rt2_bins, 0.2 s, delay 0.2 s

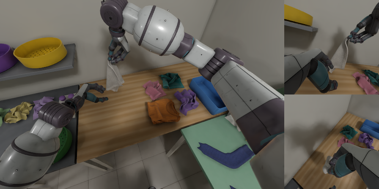R 710 90 344, 5 64 -76, 37 -72 -58, 0, tips 22 51 154, 30 68 156, 6 62 155. L 582 164 197, 32 -67 -67, -94 -33 -11, 45, tips 22 -25 153, 30 -91 154, 6 -91 154. Base. Head -7 51. Camera 156 -9 695, 62 -8 -78, -12 -99 0

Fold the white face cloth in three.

0 128 128 128 128 128 128 255 128 128 128 128 128 128 128 128 128 129 123 129 139 129 122 170 128 127 128 128 128 128 128 128 128 128 128 128 128 128
